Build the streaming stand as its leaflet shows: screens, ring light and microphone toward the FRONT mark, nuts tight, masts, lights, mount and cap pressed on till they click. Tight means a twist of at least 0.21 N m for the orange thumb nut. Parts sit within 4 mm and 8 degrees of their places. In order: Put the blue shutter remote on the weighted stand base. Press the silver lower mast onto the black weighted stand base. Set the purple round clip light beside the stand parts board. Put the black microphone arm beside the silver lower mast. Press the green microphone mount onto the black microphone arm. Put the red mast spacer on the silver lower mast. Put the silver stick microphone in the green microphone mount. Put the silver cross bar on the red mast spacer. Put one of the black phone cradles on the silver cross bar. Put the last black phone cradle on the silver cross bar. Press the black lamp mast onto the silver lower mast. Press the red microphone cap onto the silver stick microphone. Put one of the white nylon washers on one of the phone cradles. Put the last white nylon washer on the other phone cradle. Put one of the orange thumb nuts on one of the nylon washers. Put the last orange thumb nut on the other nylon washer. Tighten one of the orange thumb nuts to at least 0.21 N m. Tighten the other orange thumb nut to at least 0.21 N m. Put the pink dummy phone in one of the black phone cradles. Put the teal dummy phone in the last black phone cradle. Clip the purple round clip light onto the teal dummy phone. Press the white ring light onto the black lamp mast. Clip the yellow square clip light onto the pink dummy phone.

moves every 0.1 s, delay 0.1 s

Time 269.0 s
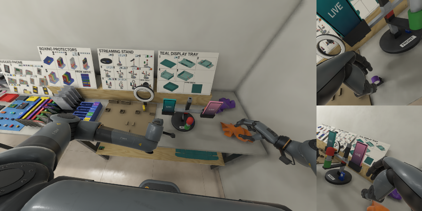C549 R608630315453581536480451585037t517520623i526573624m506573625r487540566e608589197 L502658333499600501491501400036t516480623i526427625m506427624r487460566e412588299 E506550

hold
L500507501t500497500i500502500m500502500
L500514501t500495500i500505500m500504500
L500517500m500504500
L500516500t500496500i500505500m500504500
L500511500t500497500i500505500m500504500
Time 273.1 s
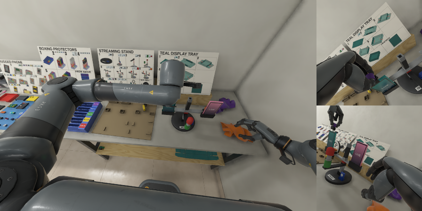C549 R608630315453581535480451585037t517520623i526573624m506573625r487540566e608589197 L517590349499600508490508401010t516468623i524442625m506441624r486457556e424560315 E506550

L498505501503496494500
L498505501502497496500
L499504500
L500505500
L501506500
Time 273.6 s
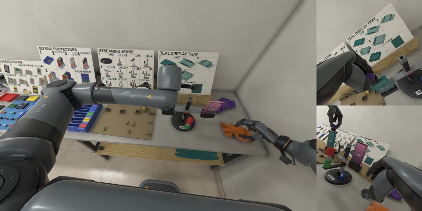C549 R608630315453581536480451585037t517520623i526573624m506573625r487540566e609589197 L517593350504599511495511401010t516468623i524442625m506441624r486457556e423562314 E506550

L500507500
L499508500
L498506500500499499500
L497505500500499498500
L496506500500500497500
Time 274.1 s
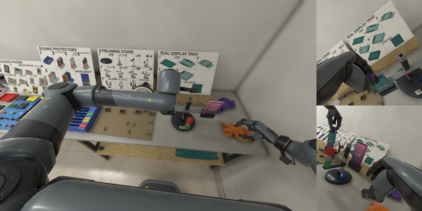C549 R608630315453581535480451585037t517520623i526573624m506573625r487540566e608589197 L517596350505599511496511401010t516468623i524442625m506441624r486457556e422564314 E506550

L496506500
L498504501500500499500
L499503501
hold
hold
L500501500
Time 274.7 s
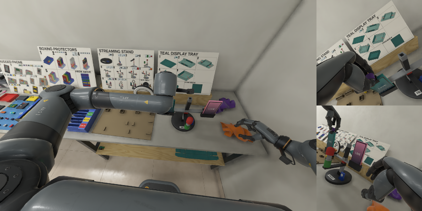C549 R608630315453581536480451585037t517520623i526573624m506573625r487540566e608589197 L515598350508599511496511401010t516467623i524442625m506441624r486457556e419565313 E506550

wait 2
Lt503481494i499511496m500509497
L500500500t501500500i500501500m500501500
Lt500501500i500499500m500499500
L500500501t500501500i500498500m500498500
L500499501t500501499i500498499m500498499
L500498500t500502500i500497500m500497500
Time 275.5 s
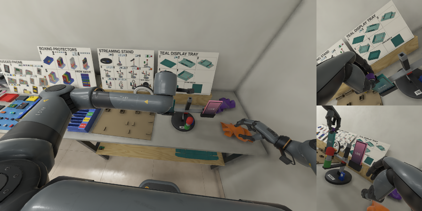C549 R608630315453581536480451585037t517520623i526573624m506573625r487540566e608589197 L515597350507599511496511401015t516470623i525440625m506439624r486457556e419565313 E506550

L500493500t500508500i501490500m500491500r500501504
L499486501t500510500i501487500m500489500r500501505e500491502
L495480505t500507501i501490500m500491501r500501505e495487501
L489478512499501501500r500501505
L478489524498502501500r500501505
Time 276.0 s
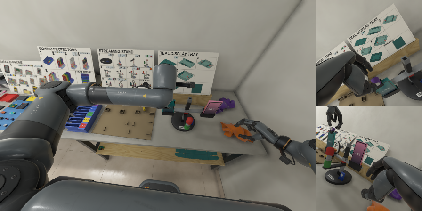C549 R608630315453581536480451585037t517520623i526573624m506573625r487540566e608589197 L514591352507599511495511401036t516480623i526427625m506427624r487459561e419562313 E506550

L469502535498502502500r500501504
L464512541498502502500
L463516543498502502500r500500501
L462519542498502502500e485498491
L463518542498502502500e488496493
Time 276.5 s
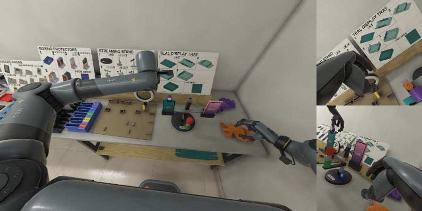C549 R608630315453581536480451585037t517520623i526573624m506573625r487540566e609589197 L496594372504600506491506401037t516480624i526426625m506427625r487460566e409560308 E506550

L465518540498502502500
L467518537498502502500
L471517532
L476517526499501501500
L483517519
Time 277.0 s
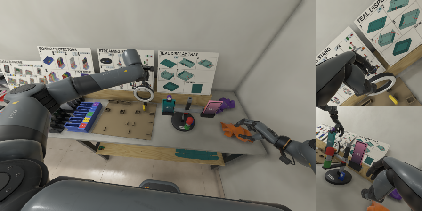C549 R608630315453581536480451585037t517520623i526573624m506573625r487540566e608589196 L478604392500600501487501401037t516480624i526426625m506427625r487460566e406560306 E506550

L489516513
L494514507
L499511502
L500506499500500501500
hold
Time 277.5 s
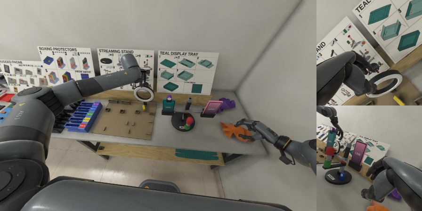C549 R608630315453581535480451585037t517520623i526573624m506573625r487540566e608589197 L474612398500600501487501401037t516480624i526426625m506427625r487460566e407563306 E506550

hold
hold
L500507501500500499500t501496500i500503500m500504500
L499514501t501493500i499506500m500506500
L499517500
L500516500t500494500i499506500m500506500
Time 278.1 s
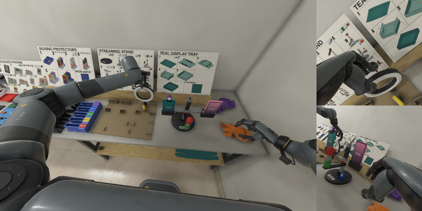C549 R608630315453581536480451585037t517520623i526573624m506573625r487540566e608589197 L474615398500600501487501401031t517477624i526429625m506430625r487460566e407564306 E506550

L501512500t500495500i499506500m500506500
L501505500t500495500i499506500m500506500
Lt500494500i499506500m500506500
L499501500t500494500i499506500m500506500
L499500500t500493498i500504499m500504498
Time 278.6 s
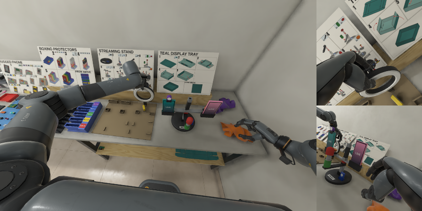C549 R608630315453581535480451585037t517520623i526573624m506573625r487540566e608589197 L474620398500600501487501401014t517469624i525438625m506438625r487460566e408567306 E506550

Lt502479492i499510496m500509495r500500498
Lt504468485i499515493m500514492r500500497
Lt503472487i499514494m500513493
Lt504469487i499517494m500515493r500500497
Lt504467485i499518493m500517492r500500497
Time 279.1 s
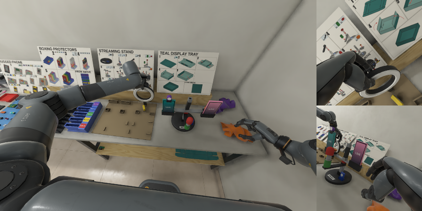C549 R608630315453581535480451585037t517520623i526573624m506573625r487540566e608589196 L474620398500600501487501401010t517466623i525440624m506440624r487460564e408567306 E506550

Lt505465483i498519492m500517491
Lt505467485i499518493m500517492r500500497
L500499499t505469486i499517493m500516492
Lt504470487i499516494m500515493r500499497
Lt504471487m500514493
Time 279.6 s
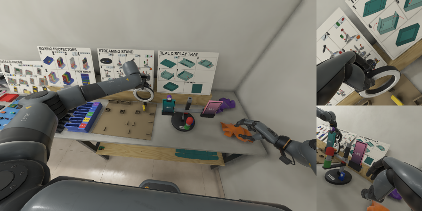C549 R608630315453581535480451585037t517520623i526573624m506573625r487540566e608589197 L474620398500600501487501401010t517466623i525440625m506440625r487460560e408567306 E506550

Lt504471488i499515494r500499498
Lt504472488r500499499
Lt504472489m500513494r500499499
L500496500t504473489i499514495r500499499
L500490500
L502481499e498490501
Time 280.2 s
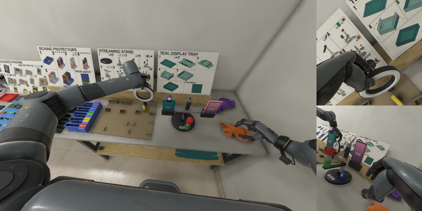C549 R608630315453581535480451585037t517520623i526573624m506573625r487540566e608589197 L474619398500600501487501401010t517467623i525440625m506440625r486457556e408567306 E506550

L505473497e498486502
L512467494e501485504
L522462489
L532461484
L539463481500499500500
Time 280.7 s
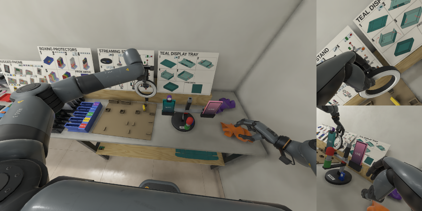C549 R608630315453581535480451585037t517520623i526573624m506573625r487540566e608589197 L481602394500600501487501401010t517467623i525440625m506440625r486457556e408560308 E506550

L543465479
L543466478e522487513
L543467479500499500500e525485513
L543467479e529486513
L543467478e531486512
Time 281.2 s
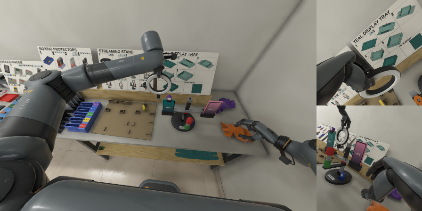C549 R608630315453581535480451585037t517520623i526573624m506573625r487540566e608589197 L505584382500600501489501401010t517467623i525440625m506440625r486457556e419554314 E506550

L543466478e534483512
L543466479500499501500e537481509
L543466479
L542468479500499500500
L540469480
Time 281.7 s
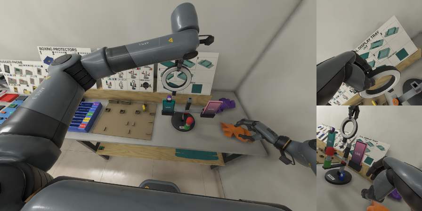C549 R608630315453581535480451585037t517520623i526573624m506573625r487540566e608589197 L528565370500600501490501401010t517467623i525440625m506440625r486457556e438544320 E506550

L536473482
L531477484
L526484486
L521493489
L515501493e511494497
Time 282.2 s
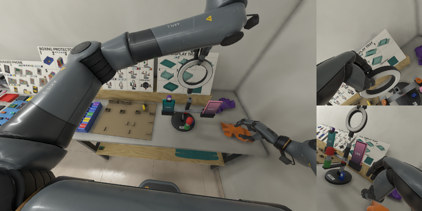C549 R608630315453581536480451585037t517520623i526573624m506573625r487540566e608589197 L546553360499600501490501400010t517467623i525440625m506440625r486457556e457536319 E506550

L506506497e503498499
L500506499
L499503500500499499500
hold
L500500500500500500500
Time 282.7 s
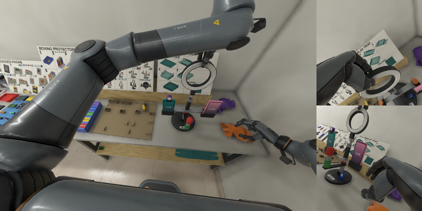C549 R608629315453581535480451585037t517520623i526573624m506573625r487540566e608589196 L549555359500600501491501400010t517467623i525440625m506440625r486457556e460535318 E506550

hold
L499501499500501500500
L498503499501503500500
L497504500
L498505500
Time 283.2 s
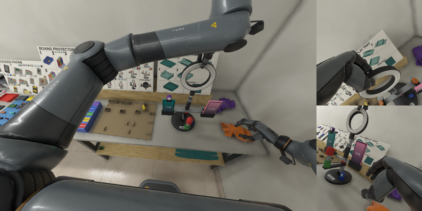C549 R608630315453581535480451585037t517520623i526573624m506573625r487540566e608589197 L549556359500600502489502401010t517467623i525440625m506440625r486457556e459536318 E506550

L500505500
L501504500
L500505499
L499508499
L499509500
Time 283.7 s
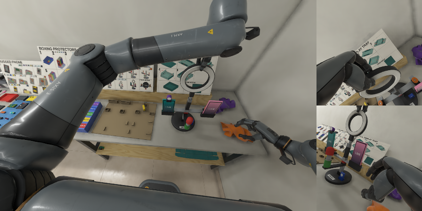C549 R608630315453581535480451585037t517520623i526573624m506573625r487540566e608589197 L549559359500600502488502401010t517467623i525440625m506440625r486457556e458538319 E506550

L499510500t504474490
L500509499
L500506500
L500504500
L500505499
